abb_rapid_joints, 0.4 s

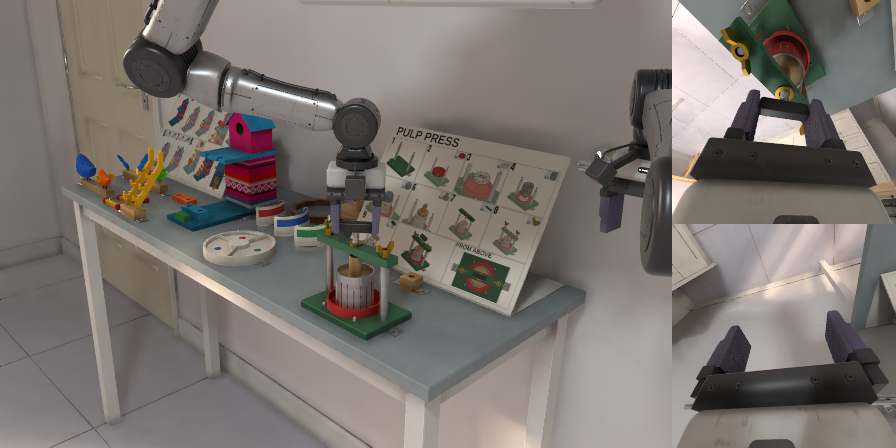R joints -38 2 0 142 0 -105 34, 158 -249 248, -1 -4 -100, 54 84 -4, 94. L joints 28 47 -86 120 33 -77 -87, 252 187 170, 0 0 -100, 25 -97 0, 55. Torso joints 729. Base. Camera -732 -133 549, 88 32 -34, 34 -94 0
T_ROB_R: MoveAbsJ [-37.7,2.5,0.1,141.7,-0.3,-104.7,34.0], vmax, fine, tool0;
T_ROB_R: g_MoveTo 94.0;
T_ROB_L: MoveAbsJ [28.2,47.2,-85.6,119.9,32.5,-76.8,-87.1], vmax, fine, tool0;
T_ROB_L: g_MoveTo 55.1;
Set_torso [729.3];
Set_base [0.0,0.0,0.0];

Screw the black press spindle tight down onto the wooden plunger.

T_ROB_R: MoveAbsJ [-37.7,2.4,0.1,141.7,-0.3,-104.7,34.0], vmax, fine, tool0;
T_ROB_L: MoveAbsJ [33.8,47.4,-92.4,119.8,33.5,-74.4,-109.5], vmax, fine, tool0;
T_ROB_L: g_MoveTo 44.0;
